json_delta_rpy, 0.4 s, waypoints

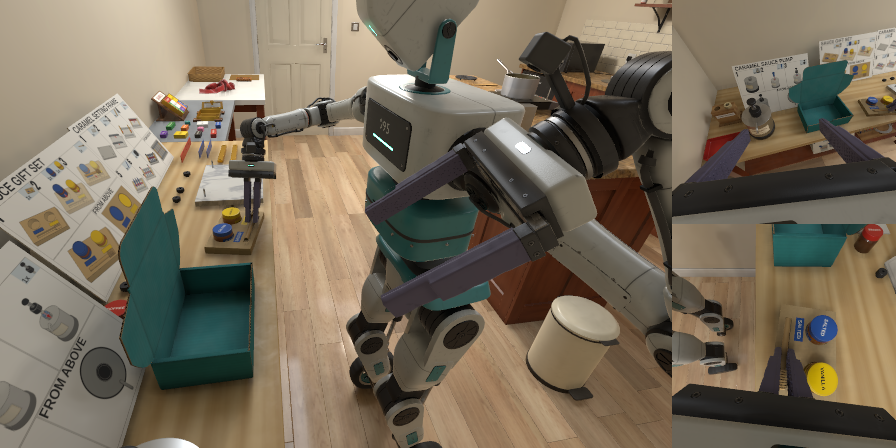R 414 -261 895, 15 46 -88, 95 -32 0, 11. L 322 391 1234, 74 -24 -63, -27 -96 5, 128. Base. Camera 470 652 1450, -28 -80 -54, -95 30 4

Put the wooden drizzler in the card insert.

{"right": {"position": {"x": 1.9, "y": 4.5, "z": -6.1}, "rotation": {"roll": -0.1, "pitch": -0.1, "yaw": 0.0}, "grip": 0.17}, "left": {"position": {"x": 0.0, "y": 0.1, "z": 0.0}}}
